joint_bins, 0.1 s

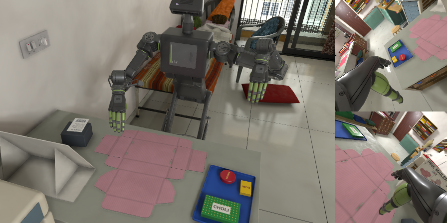R joints 54 15 -24 82 33 -80 4, 645 -131 936, 13 7 -99, 92 36 15, 96, tips 15 -12 123, 21 106 124, 4 106 125, -13 107 122, -28 104 102. L joints 47 77 -8 112 79 -97 24, 413 415 1085, 0 0 -100, -100 0 0, 96, tips 15 12 123, 21 -106 124, 4 -106 125, -13 -107 122, -28 -104 102. Torso joints 368. Base. Camera 1591 382 1703, -80 -25 -55, -31 95 3

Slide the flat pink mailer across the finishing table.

126 130 131 126 123 120 133 255 128 128 128 128 128 128 128 128 128 128 128 128 128 128 128 128 128 128 128 128 128 128 255 128 128 128 128 128 128 128 128 128 128 128 128 128 128 128 128 128 128 128
